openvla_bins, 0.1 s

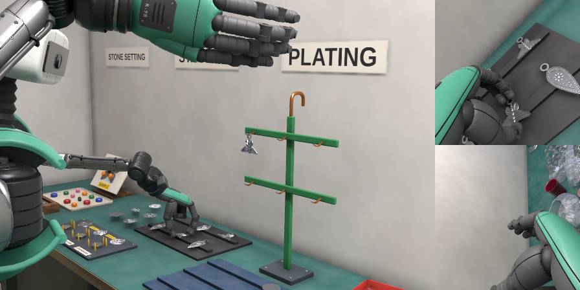R 39 -155 599, 76 -10 64, 62 39 -68, 96, tips 15 -12 123, 21 106 124, 4 106 125, -13 107 122, -28 104 102. L -100 238 1425, 2 98 18, -87 11 -49, 36, tips 16 -23 124, 24 -73 125, 6 -74 125, -10 -40 63, -21 -40 56. Base. Camera 497, 0 -99 -17

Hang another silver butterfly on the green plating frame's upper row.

128 128 128 128 128 128 255 128 128 128 128 128 128 128 128 128 128 128 128 128 128 128 128 127 128 128 128 128 45 128 128 128 128 129 128 128 128 128 128 128 128 128 128 127 128 128 128
